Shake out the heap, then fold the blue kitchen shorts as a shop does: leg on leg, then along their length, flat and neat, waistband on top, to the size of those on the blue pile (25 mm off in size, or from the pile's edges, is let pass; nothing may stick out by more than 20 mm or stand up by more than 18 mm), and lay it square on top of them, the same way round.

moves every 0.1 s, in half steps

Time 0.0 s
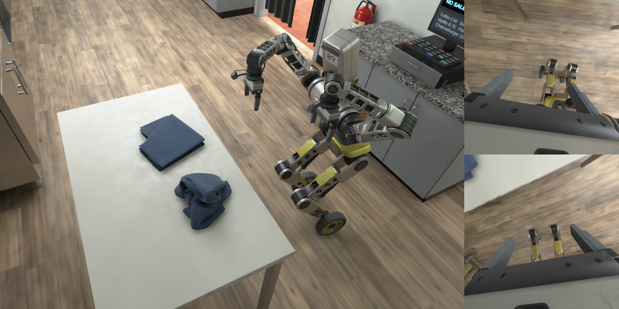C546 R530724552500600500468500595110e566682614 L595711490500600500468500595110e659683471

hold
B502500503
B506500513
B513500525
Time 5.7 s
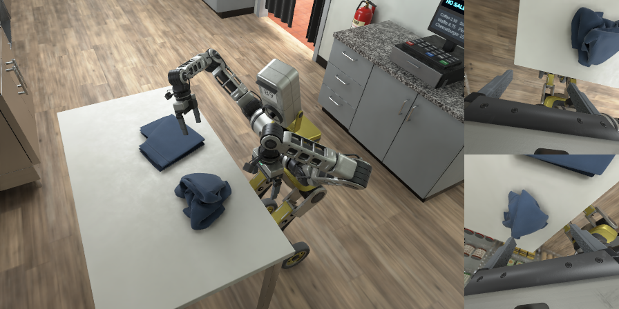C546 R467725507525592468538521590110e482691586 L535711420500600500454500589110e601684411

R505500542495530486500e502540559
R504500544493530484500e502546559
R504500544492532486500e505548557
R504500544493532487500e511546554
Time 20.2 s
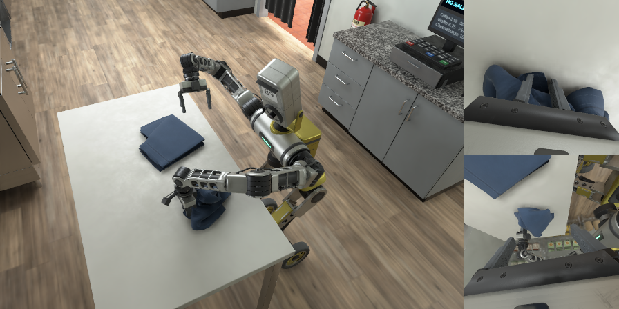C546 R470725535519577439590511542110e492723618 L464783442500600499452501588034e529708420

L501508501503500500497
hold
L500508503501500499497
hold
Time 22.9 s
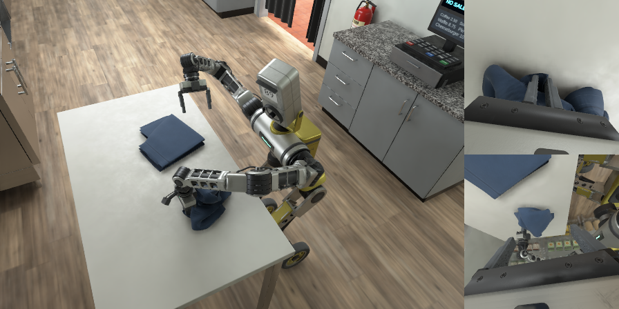C546 R470725535519577439590511541110e492723618 L464783442500600500452500588015e529708420

L500508500501500499492
L501508501501500499494
hold
hold
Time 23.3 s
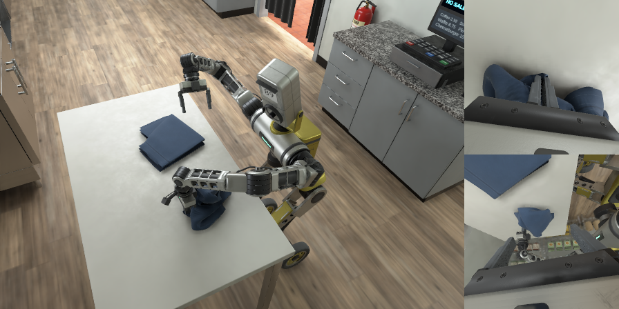C546 R470725535519577439590511542110e491723618 L464783442500600500452500588005e529708420

hold
L500508500500500500490
hold
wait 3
L500502500
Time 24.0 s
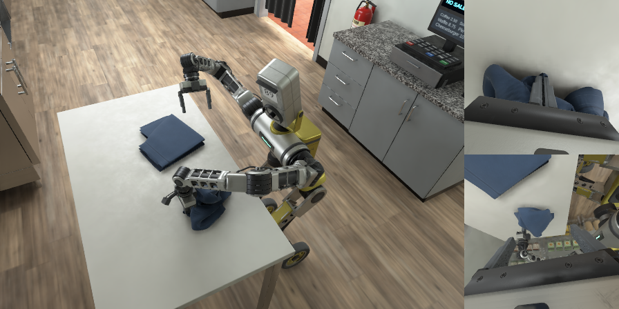C546 R470725535519577439590511542110e492723618 L464783442500600500452500587002e529708420

L500494500501498499500
L499480499503496500500
L497466497501494501500
L499454496499494501500
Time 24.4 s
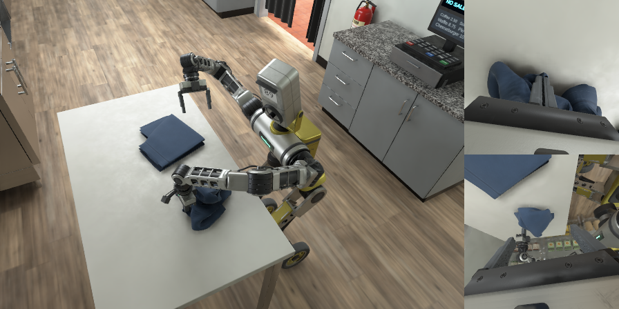C546 R470725535519577439590511542110e491723618 L464778441500600500449500586002e530706420

L500450497500492500500
L500446497500488503500
L500446494499484504500
L501448493497482506500
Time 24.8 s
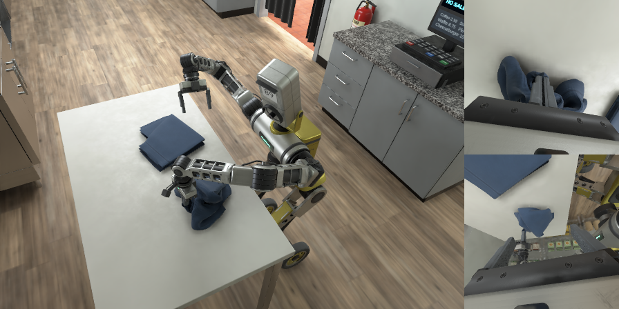C546 R470725535519577439590511542110e491723618 L464766440498600499441499580002e533701420

L503450494499480507500e521466507
L506450494497480508500
L506450494497482508500
L507454493499482507500
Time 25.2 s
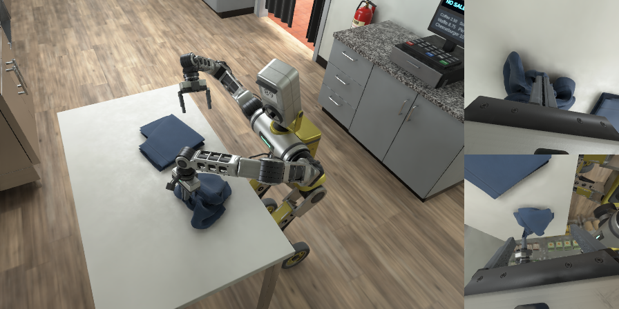C546 R470725535519577439590511542110e491723618 L465755439492600497430496571002e538694421

L509458494497482506500
L509464494499486504500
L507472493499488504500
L506480494500490503500
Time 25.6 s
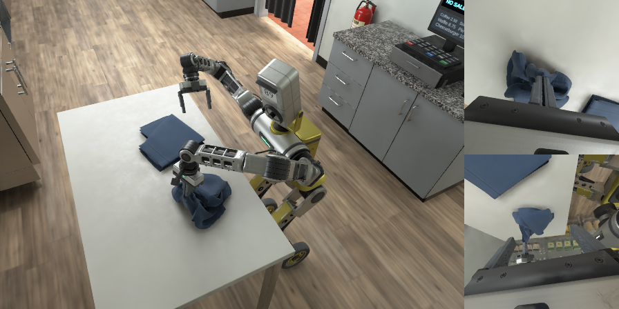C546 R470725535519577439590511542110e491723618 L467748438488599494423495563002e542690422

L504486499500494503500
hold
hold
hold
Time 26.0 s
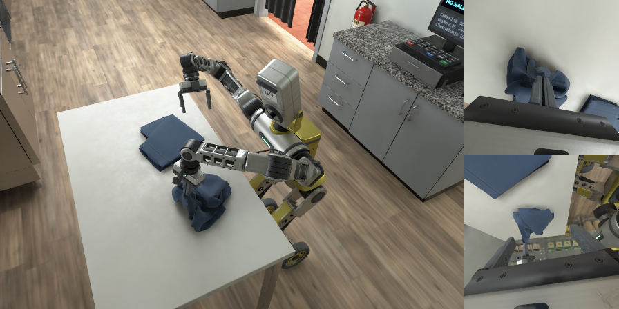C546 R470725535519577439590511542110e491723618 L467746438488599494422494562002e543689421

hold
L500500500
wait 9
L501492499499498501500
L503484497499494504500
L506474497501492507500
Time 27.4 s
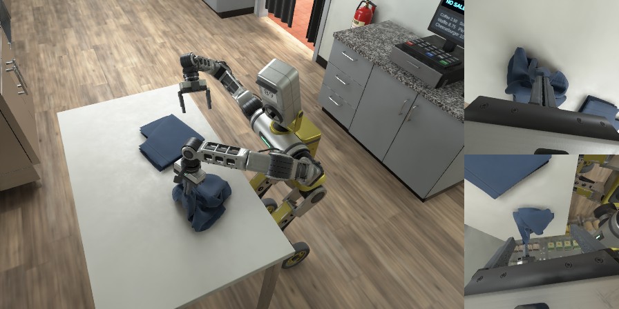C546 R470725535519577439590511542110e491723618 L467744437486599493420493560002e544688421

L507464496501490510500
L509452494500486511500
L510444493500482514500e534472506
L510440493500482517500e538470508
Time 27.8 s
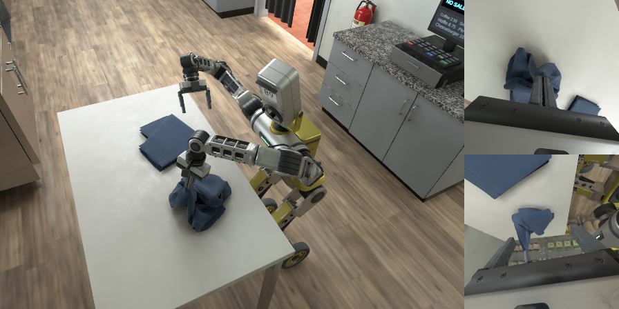C546 R470725535519577439590511542110e491723618 L469733436477597492415484551002e551684421

L511436492500482517500
L511436492500480517500
L510436493500480517500e528490495
L510436493500482517500
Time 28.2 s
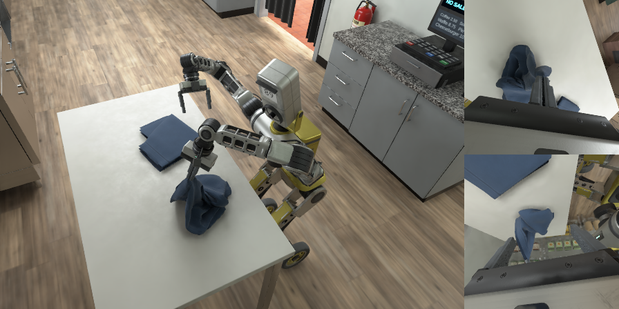C546 R470725535519577439590511542110e491723618 L472719434466593487412473538002e558680422

L511436492501482516500
L510434493500482517500e521490502
L510436493498480516500e517494500
L509438492498480516500e518490507
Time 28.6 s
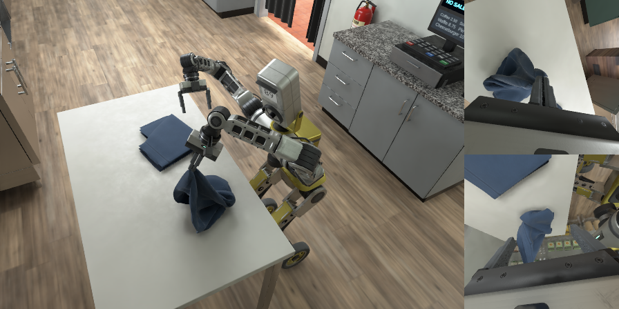C546 R470725535519577439590511542110e491723618 L474707433458589482411464527002e563678422

L510436493500482517500
L510434493500482517500e514490506
L510434493500482517500e510494504
L509436494504486518500e514492506
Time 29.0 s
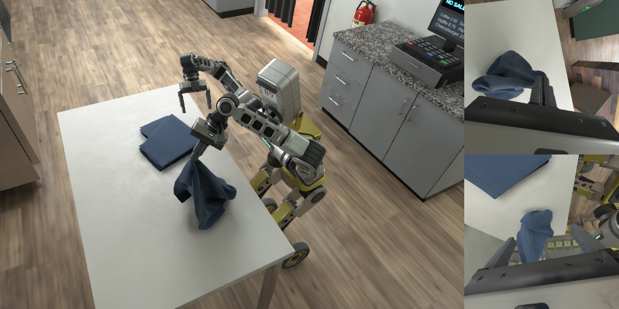C546 R470725535519577439590511542110e492723618 L476691431449583476414451514002e566675423

L509434497507490521500
L507432496508492523500
L507434496511494523500
L507434496511494523500e511502494
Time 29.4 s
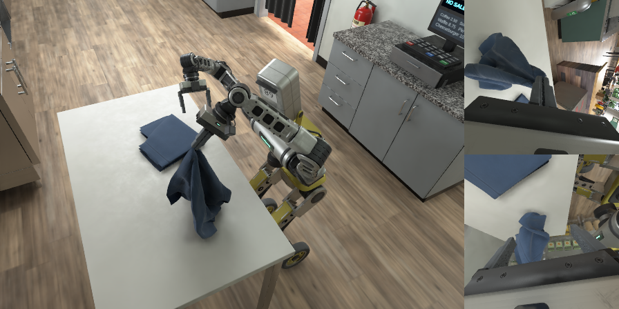C546 R470725535519577439590511542110e492723618 L478676430437575478423437505002e570674424

L509432497510494524500e509502494
L507434496508494523500
L507432496510494521500
L507434499511494523500
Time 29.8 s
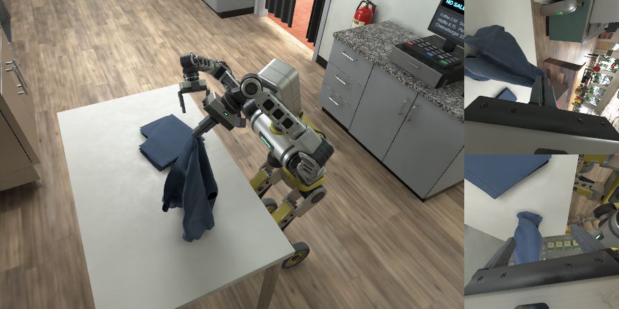C546 R470725535519577439590511542110e491723618 L480662429427565480434425496002e572674424

L507434499510494524500
L509432497510494524500e500498503
L507432499510494524500
L506434497511494523500
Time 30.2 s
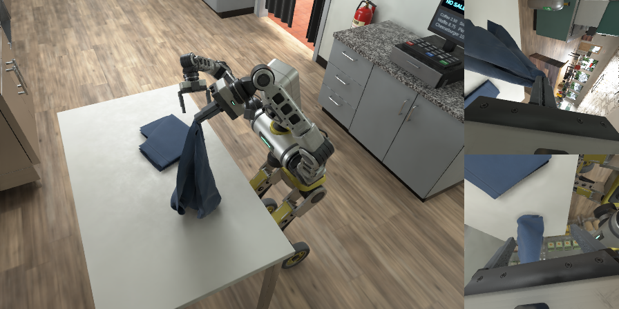C546 R470725535519577439590511542110e491723618 L481647429417553481449415487002e572673426

L509430497508496523500
L509432497508494523500
L506438497510494521500
L506446497508496520500
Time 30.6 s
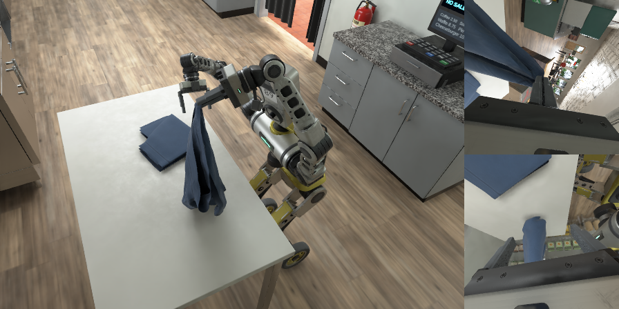C546 R470725535519577439590511542110e491723618 L483633428411541481463409479002e571671430

L504454499507496516500
L504466499504496510500
L501478501501498507500
L501488499
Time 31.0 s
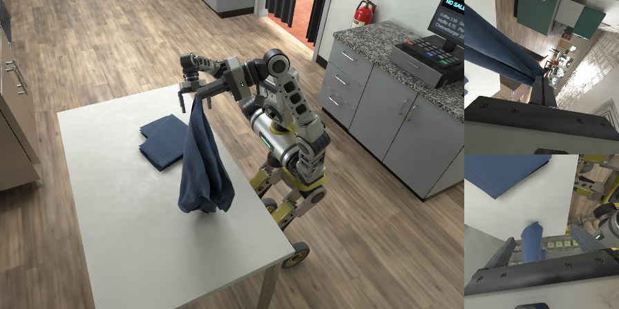C546 R470725535519577439590511542110e491723618 L483627428408535481470408476002e570670433

hold
L499500501501500501500
L499500501
hold
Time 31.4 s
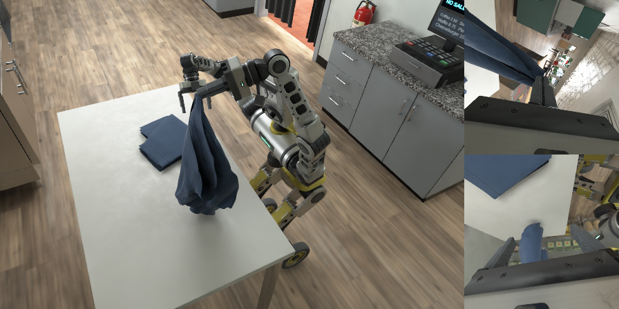C546 R470725535519577439590511542110e491723618 L483627428408535481470408476002e570670433

hold
hold
hold
hold
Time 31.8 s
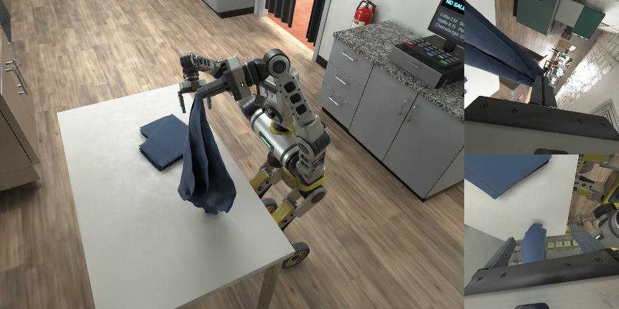C546 R470725535519577439590511542110e491723618 L483627428408535481470408476002e570670433

hold
hold
hold
hold
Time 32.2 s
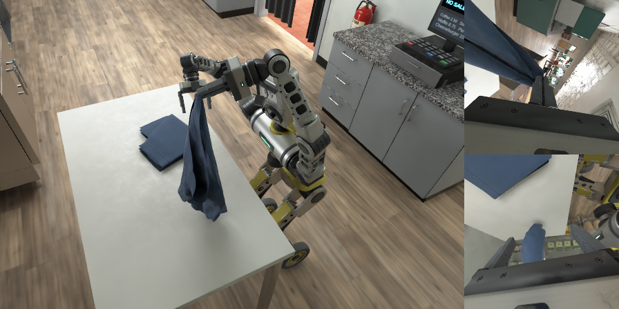C546 R470725535519577439590511542110e491723618 L483627428408535481470408476002e570670433

hold
hold
hold
hold
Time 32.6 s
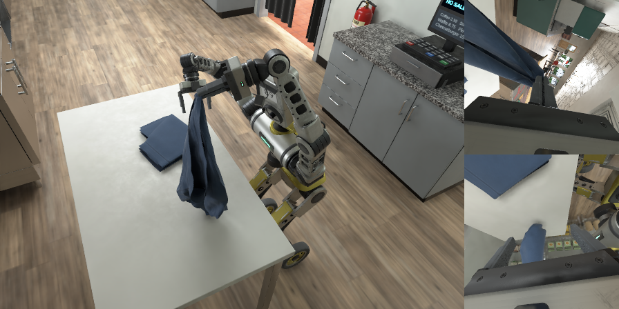C546 R470725535519577439590511542110e491723618 L483627428408535481470408476002e570670433

hold
hold
hold
hold
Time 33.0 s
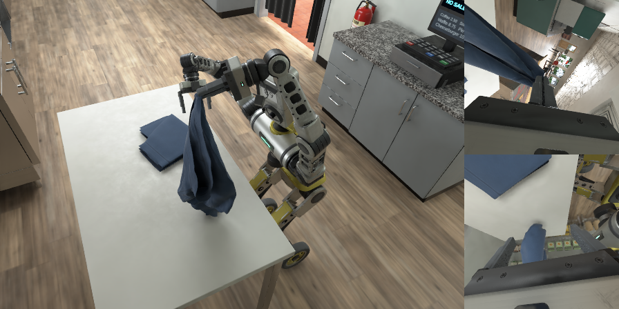C546 R470725535519577439590511542110e491723618 L483627428408535481470408476002e570670433

hold
hold
hold
hold
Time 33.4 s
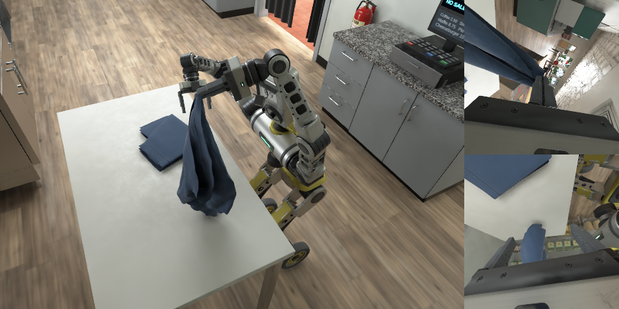C546 R470725535519577439590511542110e491723618 L483627428408535481470408476002e570670433

hold
hold
hold
hold
